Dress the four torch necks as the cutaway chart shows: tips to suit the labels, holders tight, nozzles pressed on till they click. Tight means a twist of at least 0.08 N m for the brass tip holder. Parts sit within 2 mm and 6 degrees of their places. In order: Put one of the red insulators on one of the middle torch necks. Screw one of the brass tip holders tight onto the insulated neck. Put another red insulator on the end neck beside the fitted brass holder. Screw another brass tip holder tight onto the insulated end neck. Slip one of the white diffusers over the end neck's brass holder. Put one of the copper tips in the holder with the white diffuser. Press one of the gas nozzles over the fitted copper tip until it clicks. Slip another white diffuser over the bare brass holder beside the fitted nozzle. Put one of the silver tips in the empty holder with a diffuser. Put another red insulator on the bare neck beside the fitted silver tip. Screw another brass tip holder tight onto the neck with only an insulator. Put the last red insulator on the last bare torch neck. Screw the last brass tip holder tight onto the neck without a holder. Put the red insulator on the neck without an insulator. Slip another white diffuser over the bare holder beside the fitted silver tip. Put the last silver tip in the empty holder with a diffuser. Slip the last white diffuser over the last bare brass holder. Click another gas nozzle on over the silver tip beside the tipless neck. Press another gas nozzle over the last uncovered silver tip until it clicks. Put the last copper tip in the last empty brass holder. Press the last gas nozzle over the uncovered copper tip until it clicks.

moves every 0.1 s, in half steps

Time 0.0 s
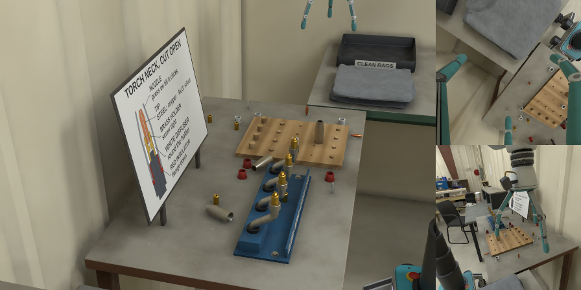C529 R586653733500600500481500402175t500404700i583548700m417548700e674551729

R503498496
hold
hold
R501496497
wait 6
R503498496
R504500496500502500500
R507502492500504500500
R513504489498506501500e513522504
R516508483497510499500e516528505
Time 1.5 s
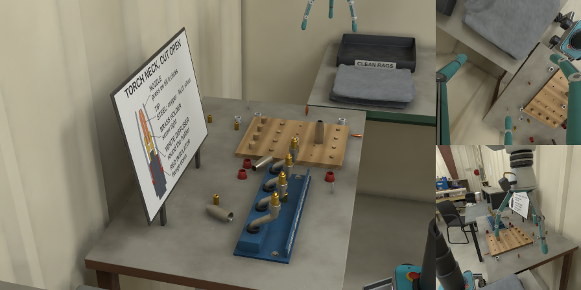C529 R587653733500600500479500402175t500404700i583548700m417548700e674551729

R521512479497512499500e523536506
R521516471496516497500e521540507
R521520462495518498500e521548507
R520524454495518498500e521554507
